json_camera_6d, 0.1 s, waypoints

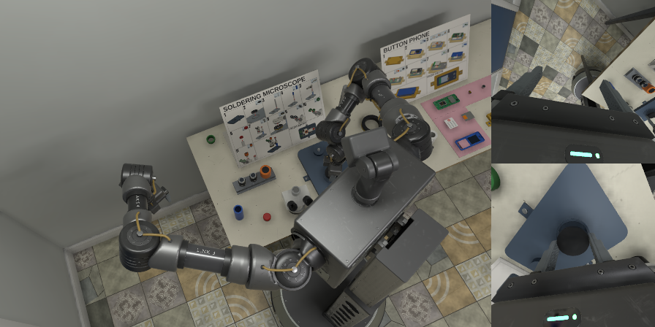R 350 34 1795, 6 43 90, -13 90 -42, 57. L -311 161 1524, 6 43 90, 71 -65 27, 110. Base. Camera 1704, -6 -43 -90
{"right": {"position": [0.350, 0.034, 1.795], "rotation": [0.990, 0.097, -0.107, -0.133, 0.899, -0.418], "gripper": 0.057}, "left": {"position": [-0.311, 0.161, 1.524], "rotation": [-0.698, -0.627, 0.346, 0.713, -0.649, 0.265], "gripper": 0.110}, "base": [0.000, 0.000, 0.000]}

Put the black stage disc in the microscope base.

{"right": {"position": [0.351, 0.036, 1.800], "rotation": [0.990, 0.096, -0.107, -0.132, 0.899, -0.418], "gripper": 0.045}, "left": {"position": [-0.311, 0.161, 1.524], "rotation": [-0.698, -0.627, 0.346, 0.714, -0.649, 0.265], "gripper": 0.110}, "base": [0.000, 0.000, 0.000]}
